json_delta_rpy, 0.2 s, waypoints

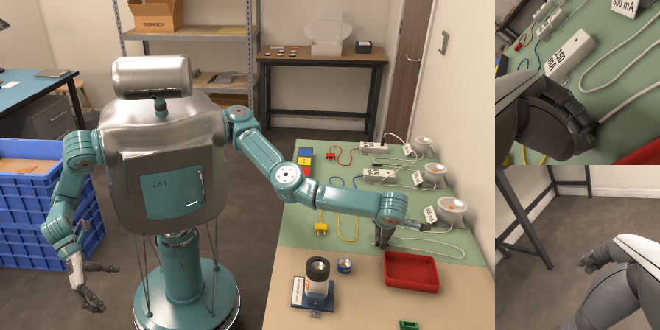R 357 -241 747, 15 72 -68, 87 -43 -26, 96, tips 15 -12 123, 21 106 124, 4 106 125. L 532 532 815, 1 0 -100, 89 -45 1, 8, tips 15 -34 124, 24 -57 125, 7 -57 125. Base. Camera 1236 -105 1591, -82 27 -50, 33 94 -3

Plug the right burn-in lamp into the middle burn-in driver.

{"right": {"position": {"x": 0.0, "y": 0.2, "z": 0.1}}, "left": {"position": {"x": -0.9, "y": -0.3, "z": 2.4}, "rotation": {"roll": 0.0, "pitch": 0.2, "yaw": 0.0}, "grip": 0.00, "thumb": {"thumb_x": 2.9, "thumb_y": -25.1, "thumb_z": -9.8}, "index": {"index_x": -1.8, "index_y": 9.3, "index_z": -3.4}, "middle": {"middle_x": -1.0, "middle_y": 10.4, "middle_z": -4.9}}}
